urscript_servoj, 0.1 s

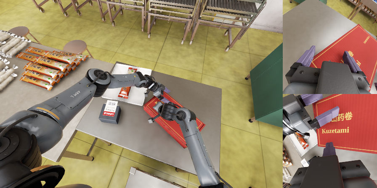R joints 48 -6 -64 59 -50 -40 116, 517 191 931, 24 41 -88, 5 -91 -41, 0. L joints 61 30 -106 43 -7 36 76, 662 207 885, 37 -70 -61, -79 -59 19, 94. Torso joints 553. Base. Head 43 60. Camera 210 46 1670, 37 35 -86, 68 -73 0
servoj([0.8383, -0.1047, -1.1246, 1.0252, -0.8756, -0.7005, 2.0291]) # right
rq_move(255) # right
servoj([1.0725, 0.5302, -1.8442, 0.7511, -0.1203, 0.6356, 1.3305]) # left
rq_move(0) # left
set_torso([0.553])
set_base([0.000, 0.000, 0.0000])
set_head([0.7498, 1.0392])

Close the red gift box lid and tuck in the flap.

servoj([0.8346, -0.0997, -1.1245, 1.0340, -0.8779, -0.7034, 2.0323]) # right
rq_move(241) # right
servoj([1.0683, 0.5295, -1.8498, 0.7574, -0.1193, 0.6218, 1.3232]) # left
set_base([0.000, 0.000, 0.0001])
